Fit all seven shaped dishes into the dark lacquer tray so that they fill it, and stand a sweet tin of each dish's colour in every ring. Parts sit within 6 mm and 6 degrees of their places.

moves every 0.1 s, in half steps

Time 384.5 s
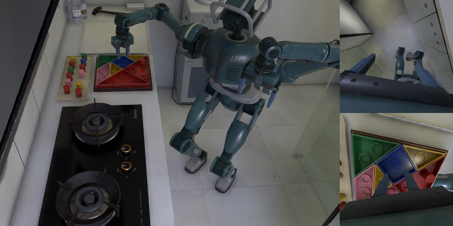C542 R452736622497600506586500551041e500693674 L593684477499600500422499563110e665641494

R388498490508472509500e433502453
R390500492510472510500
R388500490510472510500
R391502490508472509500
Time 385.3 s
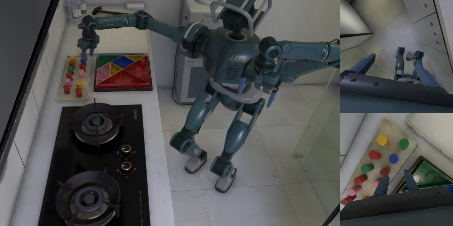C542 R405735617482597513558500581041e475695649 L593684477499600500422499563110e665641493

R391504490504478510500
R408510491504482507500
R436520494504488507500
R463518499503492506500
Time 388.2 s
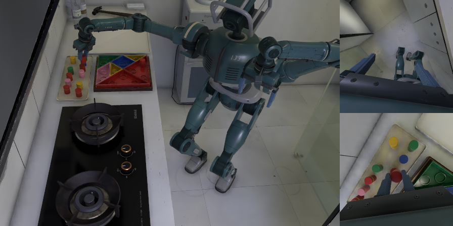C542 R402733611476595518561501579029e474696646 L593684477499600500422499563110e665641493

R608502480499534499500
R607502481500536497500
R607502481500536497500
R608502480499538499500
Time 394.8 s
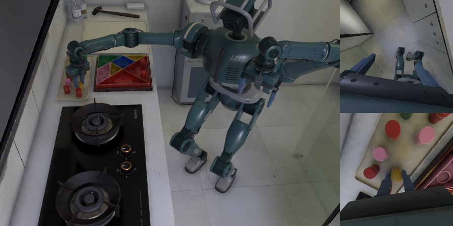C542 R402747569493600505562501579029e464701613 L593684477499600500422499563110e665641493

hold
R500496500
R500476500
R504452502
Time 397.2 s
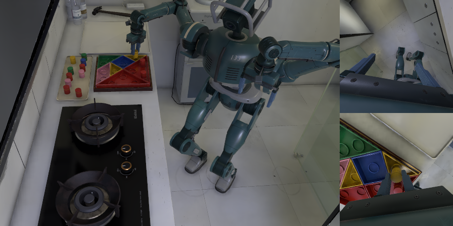C542 R468737636492600505561501579029e528687684 L593684477499600500422499563110e665641493

hold
hold
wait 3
R499500501
hold
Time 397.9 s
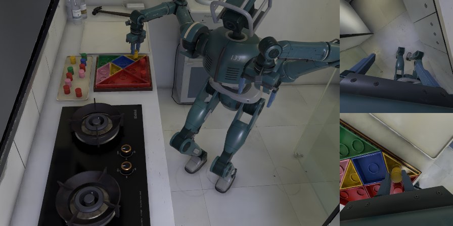C542 R467737637492600505562501579029e528687684 L593684477499600500422499563110e665641493

hold
hold
R500510500
R499522499
R499524499
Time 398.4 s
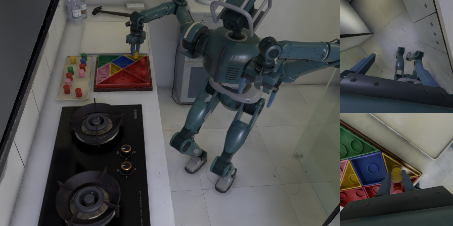C542 R467740636492600505562501579029e527687684 L593684477499600500422499563110e665641493

R500522500
R500518500
R500516500
R500510500
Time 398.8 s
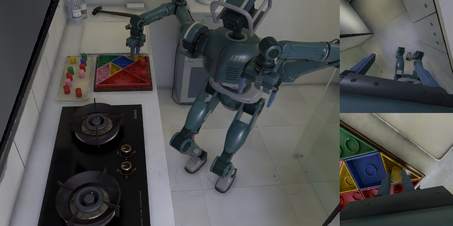C542 R467743636492600505562501579029e527687684 L593684477499600500422499563110e665641493

hold
hold
R500502500500500500512
hold
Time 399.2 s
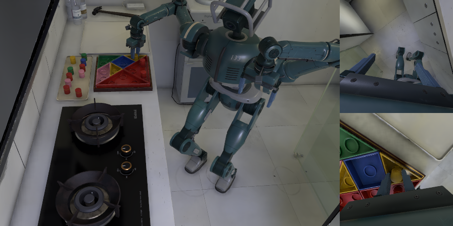C542 R467744636492600505562501579030e527687684 L593684477499600500422499563110e665641493

R500500500
hold
R497486500
R492464497
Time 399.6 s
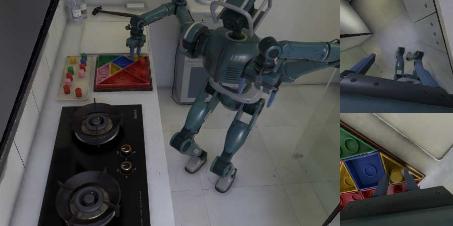C542 R467743636492600505562501579041e527687684 L593684477499600500422499563110e665641493

R468456489e461504491
R434466474500498500500
R408482464500496500500
R399492461500496500500
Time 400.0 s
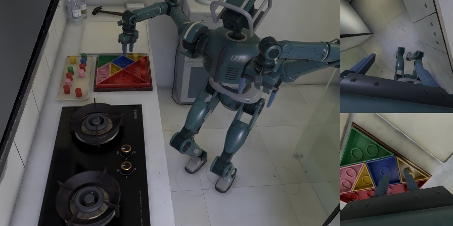C542 R455736632492600505560501580041e514687680 L593684477499600500422499563110e665641493

R398498462500496500500
R398500462500496500500
R398500462501496501500
R396500461501494501500
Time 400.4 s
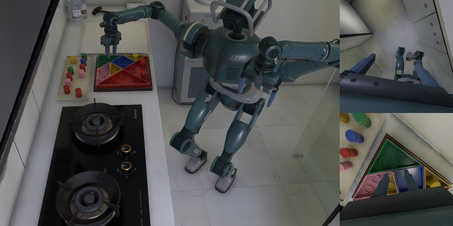C542 R433735623493600505558500581041e494689669 L593684477499600500422499563110e665641493

R398500462500494503500
R396500461500494503500
R398502462
R398506462501496501500
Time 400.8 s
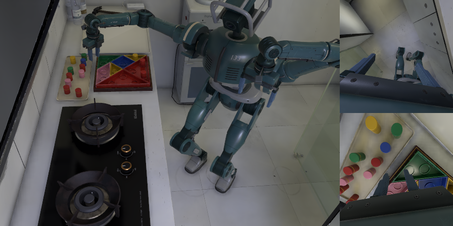C542 R411736614493600504555501583041e478695652 L593684477499600500422499563110e665641493

R413512470
R441522479
R466520491500498503500
hold
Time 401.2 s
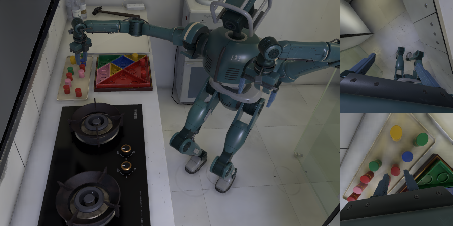C542 R398739609493600504554500584041e469698637 L593684477499600500422499563110e665641493

R496502501
hold
hold
R499514501
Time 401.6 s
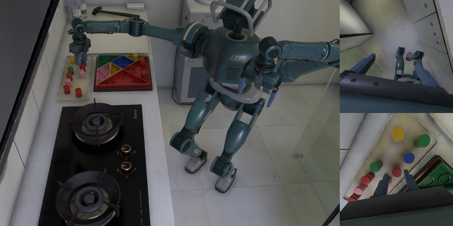C542 R397740609492600504553501585041e469698637 L593684477499600500422499563110e665641493

R499528501
R501536501
R501534501
R500522500
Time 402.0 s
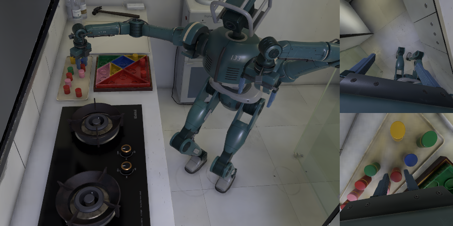C542 R397746609492600504553501585041e470700638 L593684477499600500422499563110e665641493

hold
hold
R500498500500500500485
hold
R500500500
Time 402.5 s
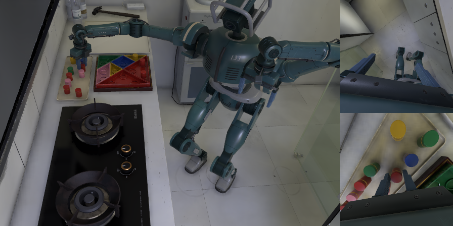C542 R397747609492600504553501585035e470700638 L593684477499600500422499563110e665641493

hold
R500496500
R500476500
R504454499
